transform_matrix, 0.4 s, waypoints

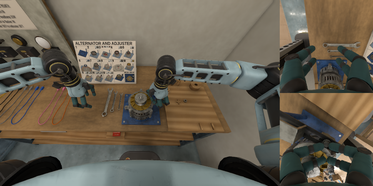R 390 -83 132, -2 3 -100, -86 -51 0, 8, tips 19 -12 108, 19 13 108, -19 8 108, -19 -8 108. L 379 260 163, 0 0 -100, 100 0 0, 55, tips 19 35 132, 19 -36 131, -19 -35 131, -19 35 131. Base. Head 0 54. Camera 126 1 578, 58 0 -81, 0 -100 0
right matrix: 0.511 -0.859 -0.021 0.390 -0.859 -0.512 0.028 -0.083 -0.035 0.004 -0.999 0.132; gripper: 0.008; thumb: 0.019 -0.012 0.108; index: 0.019 0.013 0.108; middle: -0.019 0.008 0.108; ring: -0.019 -0.008 0.108
left matrix: 0.004 1.000 0.005 0.379 1.000 -0.004 -0.001 0.260 -0.001 0.005 -1.000 0.163; gripper: 0.055; thumb: 0.019 0.035 0.132; index: 0.019 -0.036 0.131; middle: -0.019 -0.035 0.131; ring: -0.019 0.035 0.131
base: 0.000 0.000 0.000
head: 0.001 0.950

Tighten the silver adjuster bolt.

right matrix: 0.511 -0.860 -0.022 0.390 -0.859 -0.511 0.029 -0.084 -0.036 0.004 -0.999 0.131; gripper: 0.017; thumb: 0.019 -0.016 0.109; index: 0.019 0.017 0.109; middle: -0.019 0.016 0.109; ring: -0.019 -0.016 0.109
left matrix: 0.004 1.000 0.005 0.379 1.000 -0.004 0.000 0.260 0.000 0.005 -1.000 0.163; thumb: 0.019 0.036 0.131; index: 0.019 -0.035 0.131; ring: -0.019 0.034 0.131
head: 0.000 0.950
